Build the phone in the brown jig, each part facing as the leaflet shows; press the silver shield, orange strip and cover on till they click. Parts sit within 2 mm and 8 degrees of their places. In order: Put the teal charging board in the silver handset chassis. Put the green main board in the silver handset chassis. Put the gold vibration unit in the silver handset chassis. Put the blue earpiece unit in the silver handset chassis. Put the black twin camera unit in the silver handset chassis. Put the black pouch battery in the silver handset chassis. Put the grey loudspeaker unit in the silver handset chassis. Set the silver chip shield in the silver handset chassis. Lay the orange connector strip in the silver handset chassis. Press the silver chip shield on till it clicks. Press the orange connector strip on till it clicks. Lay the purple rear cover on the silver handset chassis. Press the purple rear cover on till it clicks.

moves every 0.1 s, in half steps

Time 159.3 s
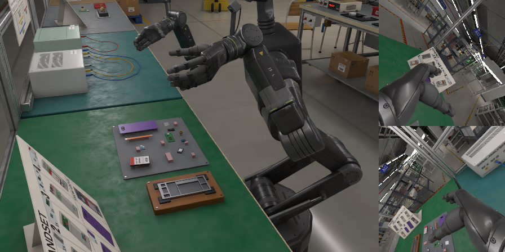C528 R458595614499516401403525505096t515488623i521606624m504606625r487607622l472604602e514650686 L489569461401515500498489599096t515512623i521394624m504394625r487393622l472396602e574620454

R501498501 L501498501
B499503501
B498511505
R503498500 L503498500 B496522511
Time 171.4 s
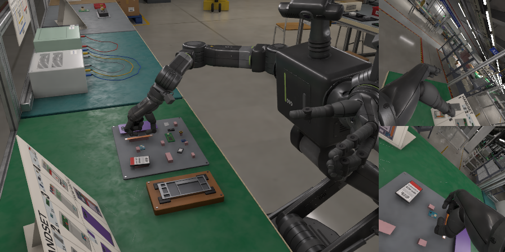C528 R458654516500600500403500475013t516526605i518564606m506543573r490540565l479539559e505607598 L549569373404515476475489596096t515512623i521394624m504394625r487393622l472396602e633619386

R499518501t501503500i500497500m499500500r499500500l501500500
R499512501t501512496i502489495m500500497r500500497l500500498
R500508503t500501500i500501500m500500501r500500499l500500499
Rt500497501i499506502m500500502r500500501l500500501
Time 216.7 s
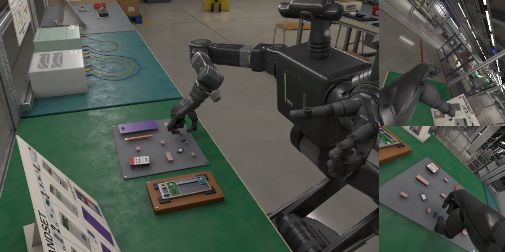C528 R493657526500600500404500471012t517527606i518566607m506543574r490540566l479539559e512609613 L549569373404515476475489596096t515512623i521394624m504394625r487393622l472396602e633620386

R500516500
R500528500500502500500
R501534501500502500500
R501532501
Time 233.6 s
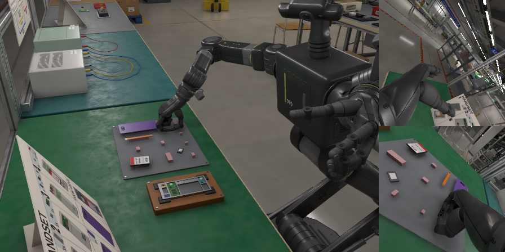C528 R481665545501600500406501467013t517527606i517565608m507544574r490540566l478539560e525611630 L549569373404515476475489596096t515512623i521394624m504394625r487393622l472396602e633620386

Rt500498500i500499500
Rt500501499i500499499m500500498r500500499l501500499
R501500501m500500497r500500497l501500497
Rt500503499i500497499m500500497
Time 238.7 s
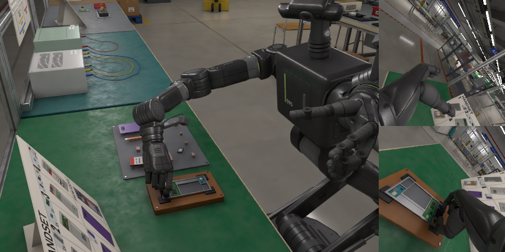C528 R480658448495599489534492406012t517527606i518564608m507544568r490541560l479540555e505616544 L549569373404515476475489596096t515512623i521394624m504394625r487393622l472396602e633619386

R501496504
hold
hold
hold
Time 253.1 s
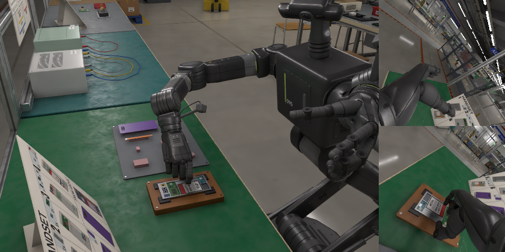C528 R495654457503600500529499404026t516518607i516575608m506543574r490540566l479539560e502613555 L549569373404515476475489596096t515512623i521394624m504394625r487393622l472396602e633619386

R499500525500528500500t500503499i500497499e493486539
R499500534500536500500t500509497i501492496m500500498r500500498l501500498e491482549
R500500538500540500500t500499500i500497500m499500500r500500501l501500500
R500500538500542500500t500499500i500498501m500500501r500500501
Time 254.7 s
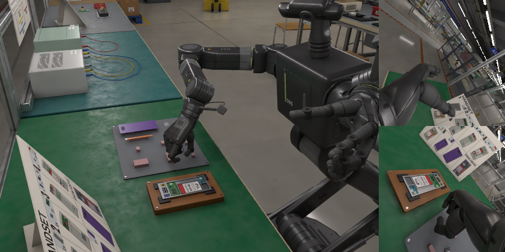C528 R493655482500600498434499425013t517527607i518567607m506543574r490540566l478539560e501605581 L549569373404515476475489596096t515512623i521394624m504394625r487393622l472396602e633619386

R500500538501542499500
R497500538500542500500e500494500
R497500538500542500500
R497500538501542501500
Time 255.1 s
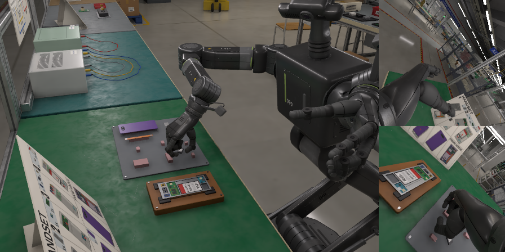C528 R492656490500600498414499449013t517527607i518567607m506543574r490540566l478539560e501604583 L549569373404515476475489596096t515512623i521394624m504394625r487393622l472396602e633619386

R500500538501542499500
R501502537501542499500
R499500537501542499500
R499500537503542500500
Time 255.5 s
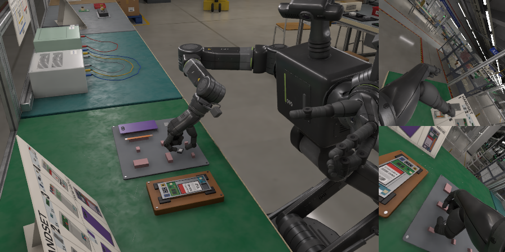C528 R492656496500600499404500472013t517527607i518567607m506543574r490540566l478539560e501605582 L549569373404515476475489596096t515512623i521394624m504394625r487393622l472396602e633619386

R499500537501542501500e499496493
R500502538501542501500
R497500538500542500500
R497500538501542499500
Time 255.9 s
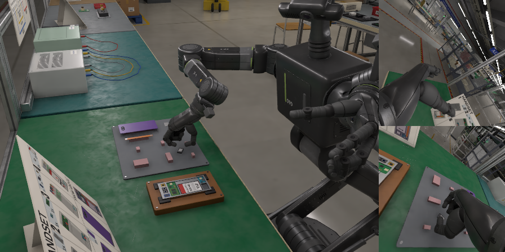C528 R492657504500600499400500502013t517527607i518567607m506543574r490540566l478539560e501605582 L549569373404515476475489596096t515512623i521394624m504394625r487393622l472396602e633619386

R497500532501536499500e499490493
R501500524501526499500e499474493
R499498517500516500500e500468492
R501498510500510500500e500476494
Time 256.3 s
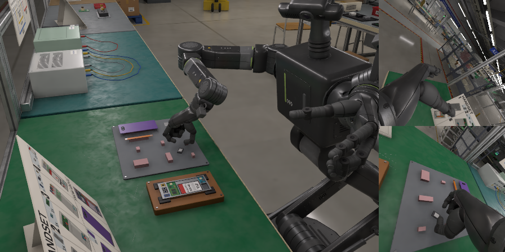C528 R491657508500600500402500521013t517527607i518567607m506543574r490540566l478539560e501602581 L549569373404515476475489596096t515512623i521394624m504394625r487393622l472396602e633619386

Re499486496
hold
R500498503
hold
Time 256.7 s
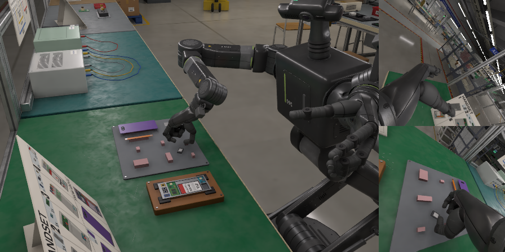C528 R491657509500600500403500524013t517527607i518567607m506543574r490540566l478539560e500601581 L549569373404515476475489596096t515512623i521394624m504394625r487393622l472396602e633619386

hold
hold
R503514503
R503530503501502501500
R503540503
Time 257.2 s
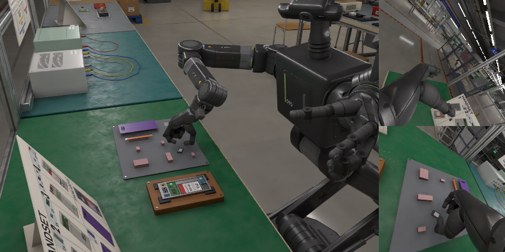C528 R491659509500600500403500524013t517527607i518567607m506543574r490540566l478539560e500602580 L549569373404515476475489596096t515512623i521394624m504394625r487393622l472396602e633619386

R500534503
R501524504
R501512504
hold
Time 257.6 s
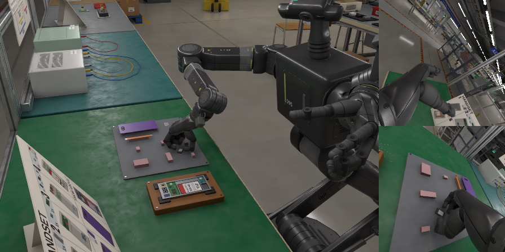C528 R491665509500600501403499524013t517527607i518567607m506543574r490540566l478539560e500605580 L549569373404515476475489596096t515512623i521394624m504394625r487393622l472396602e633619386

R501500501
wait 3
Rt500503500i500498500
Rt500505500i500495501
hold
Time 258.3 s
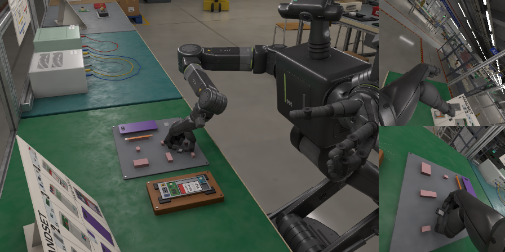C528 R491665509500600500403499524010t517529607i517565608m506543574r490540566l478539560e500605580 L549569373404515476475489596096t515512623i521394624m504394625r487393622l472396602e633619386

Ri501495500
Rt500502500i501494500
Ri501494500
Rt500498499i500499499
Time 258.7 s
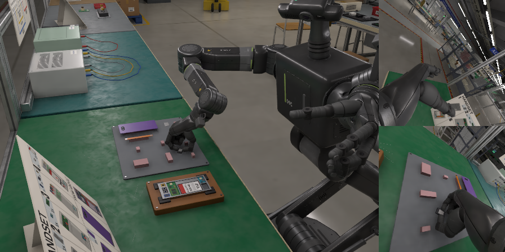C528 R491665509499600500403499524005t517532607i518560609m506543574r490540566l478539560e500605580 L549569373404515476475489596096t515512623i521394624m504394625r487393622l472396602e633619386

Rt500501498i500498498m500500498r500500498l501500498
Rm500500497r500500497l501500497
Rt500503499i500498499m500500497r500500497
Rm500500497r500500497l500500497
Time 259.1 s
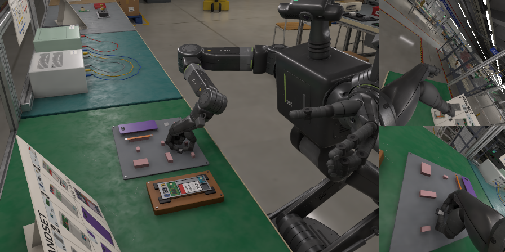C528 R491665509499600500403499524005t517532606i518560608m506543572r490540564l479539557e500605580 L549569373404515476475489596096t515512623i521394624m504394625r487393622l472396602e633619386

R500494503m500500497
R500490503m500500497r500501498l500501498
R500480503
R501474501
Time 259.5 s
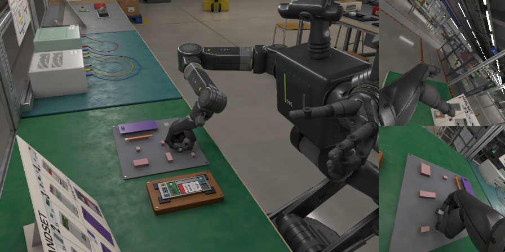C528 R491664509500600500403499524005t517532606i518560608m506543568r490541561l479540555e500605580 L549569373404515476475489596096t515512623i521394624m504394625r487393622l472396602e633619386

R501466501
R501466501i501496498r500501499e501476499
R501470501e501470499
R501478501e501472499
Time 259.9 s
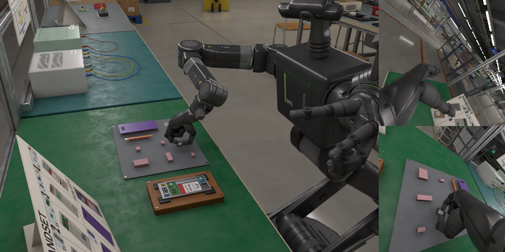C528 R491658509499600500403499524004t517532606i518560608m506543568r490541560l479540555e501601580 L549569373404515476475489596096t515512623i521394624m504394625r487393622l472396602e633619386

R501488501e500484497
hold
hold
hold
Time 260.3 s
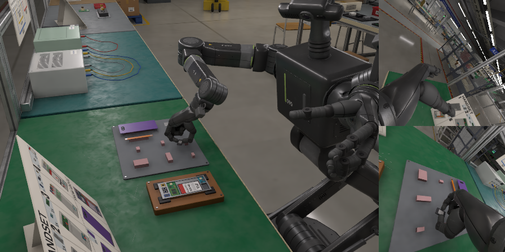C528 R491657509500600500403499524004t517532606i518560608m506543568r490542560l479540555e501599580 L549569373404515476475489596096t515512623i521394624m504394625r487393622l472396602e633619386

R508496482500494500500
R517496457501488501500
R528496422503480503500
R533496401504474504500e501494401
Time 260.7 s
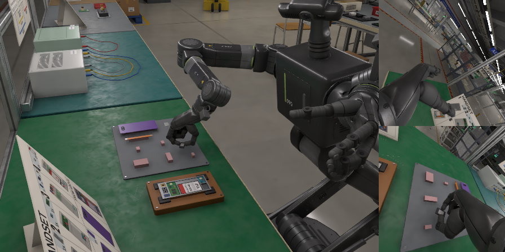C528 R494656502499600501402499518004t517532606i518560608m506543568r490542560l479540555e500599573 L549569373404515476474489596096t515512623i521394624m504394625r487393622l472396602e633619386

R540496387504470507500e507492390
R541496385504468507500e512492393
R542496387503468506500e519496395
R541496388501470507500e525496400
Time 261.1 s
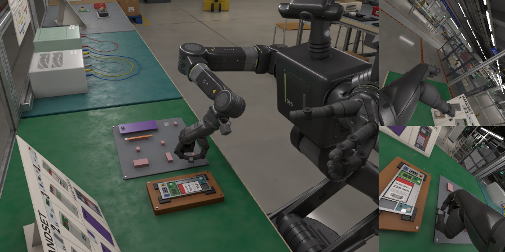C528 R500656483495600504400495500004t517532606i518560608m506543568r490542560l479540555e502597553 L549569373404515476474489596096t515512623i521394624m504394625r487393622l472396602e633619386

R540496387501470507500e529502405
R539500390501470507500e530528412
R533504412500476506500e525546433
R522506439498482504500e519550455
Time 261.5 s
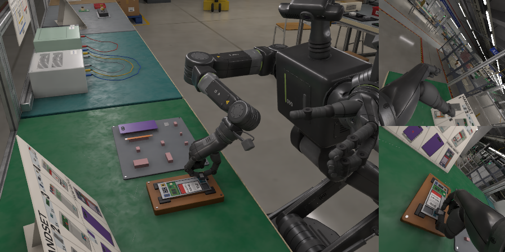C528 R508656459490599504403491479004t517532606i518560608m506543568r490542560l479540555e508601536 L549569373404515476474489596096t515512623i521394624m504394625r487393622l472396602e633619386

R511504468e512532475
R506502483499494501500
hold
hold
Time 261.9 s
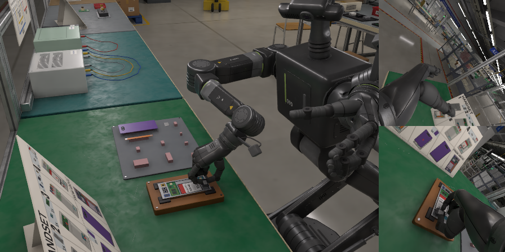C528 R509657454488599503404490474004t517532606i518560608m506543568r490542560l479540555e509605533 L549569373404515476475489596096t515512623i521394624m504394625r487393622l472396602e633619386

hold
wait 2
R501504501
R500510503
R500510503
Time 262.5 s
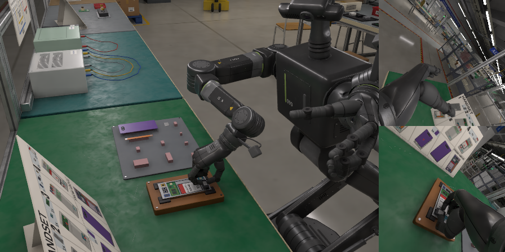C528 R509658454488599503404489474004t517532606i518560608m506543568r490542560l479540555e509606533 L549569373404515476475489596096t515512623i521394624m504394625r487393622l472396602e633619386

R500506503
R504502502
R506500500
R507500499
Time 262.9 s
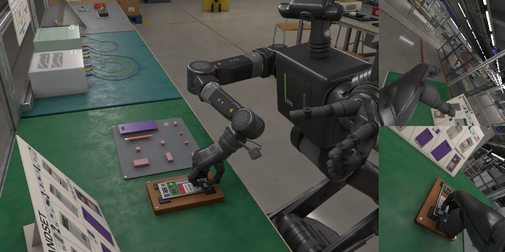C528 R510659454488599503404489474004t517532606i518560608m506543568r490542560l479540555e509606533 L549569373404515476475489596096t515512623i521394624m504394625r487393622l472396602e633619386

R504500499499500499500
R501500501496500493500
R500500503495500488500
R500498503495500491500
